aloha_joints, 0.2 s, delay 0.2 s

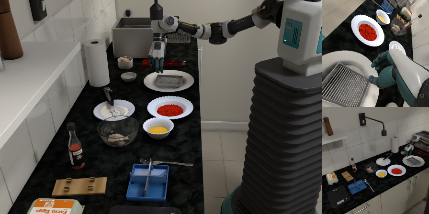R joints 23 55 89 79 -92 -48, 447 -467 117, -6 -9 -99, 60 79 -10, 23, tips 15 28 124, 24 66 125, 6 65 126, -10 40 65, -22 39 60. Torso joints 428. Base. Camera 1158 968 818, -38 -78 -50, -89 45 -3
[0.400, 0.964, 1.559, 1.382, -1.608, -0.845, 0.24, 0.015, 0.028, 0.124, 0.024, 0.066, 0.125, 0.006, 0.065, 0.126, -0.010, 0.040, 0.065, -0.022, 0.039, 0.060, 0.428, 0.000, 0.000, 0.000]

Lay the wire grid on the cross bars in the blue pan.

[0.310, 0.936, 1.532, 1.359, -1.528, -0.903, 0.07, 0.016, 0.037, 0.122, 0.023, 0.061, 0.125, 0.006, 0.061, 0.124, -0.010, 0.041, 0.065, -0.021, 0.039, 0.060, 0.428, 0.000, 0.000, 0.000]
